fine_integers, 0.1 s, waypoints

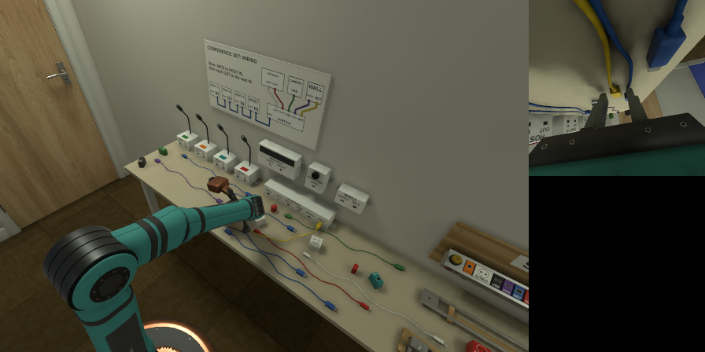R 566 273 20, -16 72 -68, -98 -22 0, 33. Base. Camera 180 -367 880, 53 54 -65, 74 -67 5
56579,27346,1977,-19444,15639,8502,3279,0,0,0

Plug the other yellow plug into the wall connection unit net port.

56590,27362,1990,-19439,15645,8496,3279,3,27,-6
